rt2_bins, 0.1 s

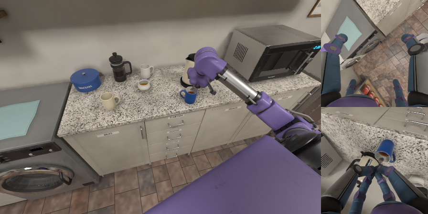R 566 -539 196, 45 -41 -79, 74 67 7, 1, tips 0 -10 178, 9 1 179, 0 10 179, -10 0 178. L 468 405 401, 43 -1 -90, -17 -98 -7, 195, tips 0 110 179, 110 0 179, 0 -110 179, -110 0 179. Camera 91 -38 670, 61 -33 -72, -47 -88 0

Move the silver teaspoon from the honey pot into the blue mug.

0 129 128 117 128 128 128 255 128 128 128 129 127 129 128 128 128 128 128 128 128 128 128 128 128 128 0 128 128 128 128 128 128 128 128 128 128 128 128
